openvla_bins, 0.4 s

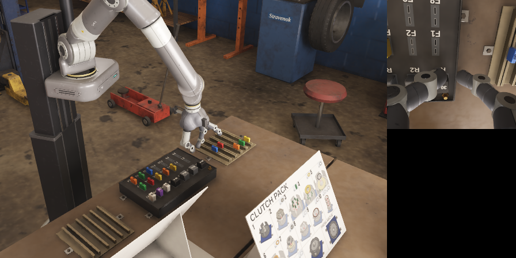R 6 67 1570, 5 81 58, 66 -46 59, 12, tips 0 -19 176, 30 120 161, 0 16 178, -30 119 162. Base. Camera 983, 2 -86 -52

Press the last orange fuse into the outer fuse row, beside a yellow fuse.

186 108 164 128 128 128 22 128 128 128 128 129 127 128 129 128 128 129 128 128 128 128
